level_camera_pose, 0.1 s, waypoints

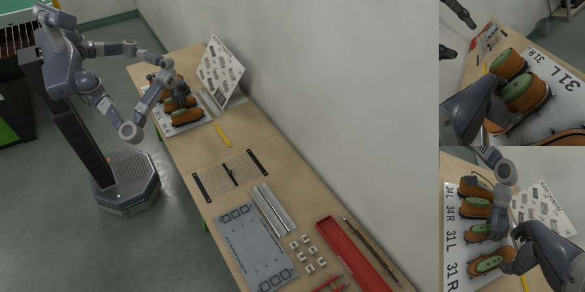R -260 1068 1193, 0 100 0, 28 0 96, 64, tips 15 7 124, 21 86 125, 4 86 125, -12 87 122, -28 89 109. L -289 1218 1290, 3 100 1, -42 1 91, 43, tips 16 -15 124, 21 -73 125, 4 -73 125, -12 -74 121, -27 -74 109. Base. Camera 2129, -2 79 61, 100 2 0
R435767548500600500528500596064t500500500i500500500m500500500r500500500l500500500 L428805572503600501458501591043t500500500i500500500m500500500r500500500l500500500 B500500500

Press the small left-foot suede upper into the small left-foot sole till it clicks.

R435767548500600501527500596065t501499500i500501500 L428804573501600502458499591028t502461489i500518495m501511497r500504499l500501500 B500501500
